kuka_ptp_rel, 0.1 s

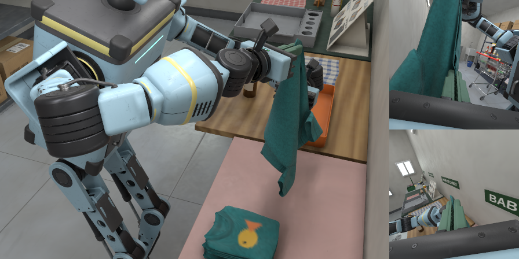R joints 143 48 -113 115 -142 -1 -106, 515 -41 1296, 46 88 -9, 89 -46 0, 3. L joints 70 28 -47 82 140 -68 -76, 498 26 1094, -25 -97 4, -97 25 0, 3. Torso joints 468. Base. Camera 599 -904 1703, -28 75 -60, 94 35 0

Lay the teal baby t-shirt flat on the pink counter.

R: PTP_REL {A1 0.79, A2 -0.15, A3 -0.21, A4 1.05, A5 0.75, A6 3.03, A7 0.49}
R: GRIP(0.3)
L: PTP_REL {A1 0.47, A2 1.62, A3 -1.05, A4 1.25, A5 0.62, A6 1.46, A7 0.01}
L: GRIP(0.0)
